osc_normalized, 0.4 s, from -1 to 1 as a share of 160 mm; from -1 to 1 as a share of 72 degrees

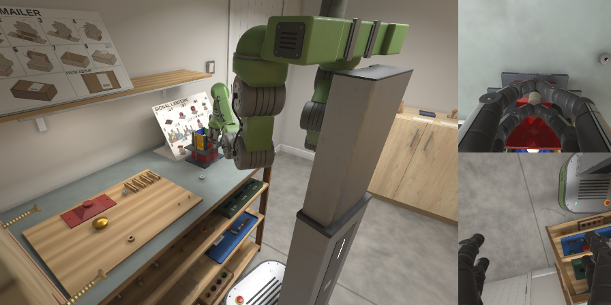R 164 -464 89, 0 0 -100, 0 100 0, 126, tips 18 -74 147, 18 74 147, -18 74 147, -18 -74 147. L 503 5 121, 9 2 -100, -26 97 0, 0, tips 18 9 146, 18 -6 147, -18 -8 147, -18 6 147. Base. Camera -328 650 635, 66 -58 -48, -65 -76 3

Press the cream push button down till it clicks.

[0.000, 0.000, 0.000, 0.000, 0.000, 0.000, -1.00, 0.000, 0.000, 0.000, 0.000, 0.000, 0.000, 0.000, 0.000, 0.000, 0.000, 0.000, 0.000, -0.002, 0.006, -0.017, 0.000, 0.000, 0.000, 1.00, 0.000, -0.024, -0.008, 0.000, 0.031, -0.011, 0.000, 0.032, -0.013, 0.000, -0.030, -0.011, 0.000, 0.000, 0.000]
